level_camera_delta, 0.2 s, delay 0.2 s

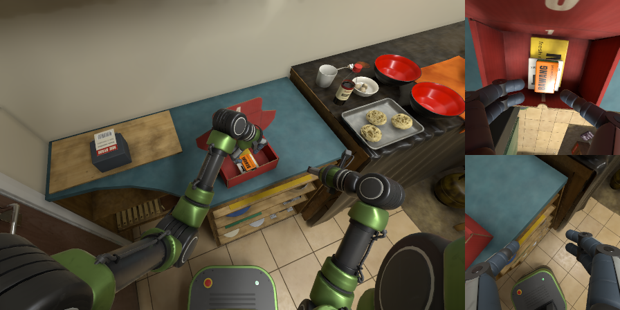R 313 645 330, 21 85 49, 92 0 -39, 73, tips 0 -46 146, 12 44 147, -12 44 146. L 53 682 431, -1 100 1, 91 1 42, 51, tips 0 34 132, 12 -33 133, -12 -34 134. Base. Head 0 57. Camera 778, 0 84 54, 100 0 0

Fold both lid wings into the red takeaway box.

R477500505500492500501t500500500i500500500m500500500 L411481469518521527501t500501500i500500500m500500500 B500500500
